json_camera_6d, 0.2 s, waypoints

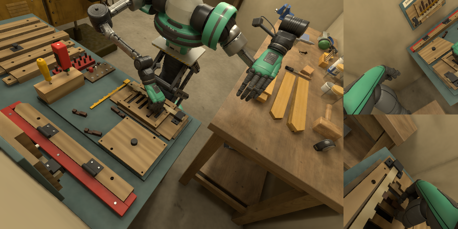R -88 -23 852, -33 73 60, 82 54 -21, 7, tips 15 31 124, 16 61 125, 7 45 62, -10 42 56, -22 41 51. L 266 -103 642, -21 60 77, 54 -58 61, 96, tips 15 12 123, 21 -106 124, 4 -106 125, -13 -107 122, -28 -104 102. Base. Camera 1515, 21 -61 -77
{"right": {"position": [-0.088, -0.023, 0.852], "rotation": [0.476, -0.423, 0.771, 0.817, 0.537, -0.210], "gripper": 0.007, "thumb": [0.015, 0.031, 0.124], "index": [0.016, 0.061, 0.125], "middle": [0.007, 0.045, 0.062], "ring": [-0.010, 0.042, 0.056], "little": [-0.022, 0.041, 0.051]}, "left": {"position": [0.266, -0.103, 0.642], "rotation": [-0.811, -0.548, 0.206, 0.545, -0.578, 0.607], "gripper": 0.096, "thumb": [0.015, 0.012, 0.123], "index": [0.021, -0.106, 0.124], "middle": [0.004, -0.106, 0.125], "ring": [-0.013, -0.107, 0.122], "little": [-0.028, -0.104, 0.102]}, "base": [0.000, 0.000, 0.000]}

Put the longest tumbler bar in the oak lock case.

{"right": {"position": [-0.088, -0.023, 0.852], "rotation": [0.476, -0.423, 0.771, 0.817, 0.538, -0.210], "gripper": 0.010, "thumb": [0.016, 0.029, 0.124], "index": [0.016, 0.063, 0.125], "middle": [0.007, 0.045, 0.062], "ring": [-0.011, 0.042, 0.056], "little": [-0.021, 0.040, 0.051]}, "left": {"position": [0.266, -0.103, 0.642], "rotation": [-0.811, -0.548, 0.206, 0.545, -0.578, 0.607], "gripper": 0.096, "thumb": [0.015, 0.012, 0.123], "index": [0.021, -0.106, 0.124], "middle": [0.004, -0.106, 0.125], "ring": [-0.013, -0.107, 0.122], "little": [-0.028, -0.104, 0.102]}, "base": [0.000, 0.000, 0.000]}
